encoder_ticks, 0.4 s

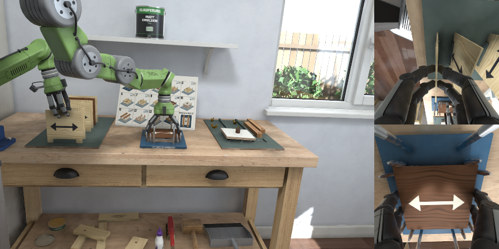R joints 12 29 39 19 32 -106 88, 617 -316 913, -2 -2 -100, 39 -92 1, 126, tips 18 -77 145, 18 76 145, -18 76 145, -18 -77 145. L joints -23 -47 77 85 59 -133 -81, 370 27 1016, 10 -24 -97, 92 39 0, 0, tips 18 6 147, 18 -7 147, -18 -7 147, -18 7 147. Torso joints 813. Base. Camera -593 -786 1323, 92 27 -27, 30 -95 6
2184,2373,2488,2268,2415,845,3054,126,18,-77,145,18,76,145,-18,76,145,-18,-77,145,1787,1518,2927,3019,2725,539,1121,0,18,6,147,18,-7,147,-18,-7,147,-18,7,147,813,0,0,2048

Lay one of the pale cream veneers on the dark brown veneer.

2184,2382,2467,2266,2406,864,3044,122,18,-70,147,18,63,150,-18,64,149,-18,-61,150,1787,1520,2928,3017,2725,538,1122,0,18,-28,123,18,37,111,-18,34,112,-18,-36,113,813,0,0,2048
